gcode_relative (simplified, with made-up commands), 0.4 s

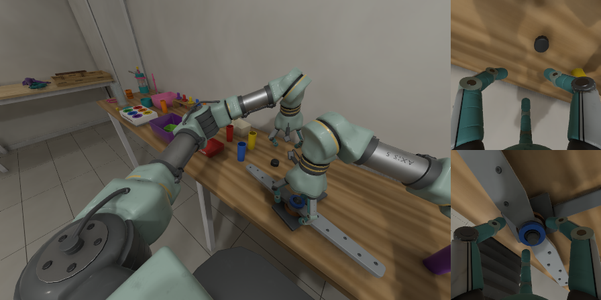R 428 73 913, 0 0 -100, 28 -96 0, 76, tips 0 -46 147, 40 23 147, -40 23 147. L 642 201 977, 36 -1 -93, -73 62 -29, 69, tips 0 42 147, 37 -21 146, -37 -21 146. Base. Camera 94 57 1314, 61 51 -60, 64 -77 0

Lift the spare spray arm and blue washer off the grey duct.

T1 G91 G1 X0.0 Y0.0 Z0.0 A0.0 B0.0 C0.0 S62.3
T1 M100 (thumb) 0.0 8.9 0.3
T1 M100 (index) -7.0 -4.2 -0.1
T1 M100 (middle) 7.6 -3.8 0.1
T2 G91 G1 X0.0 Y0.0 Z0.0 A0.0 B0.0 C0.0 S69.7
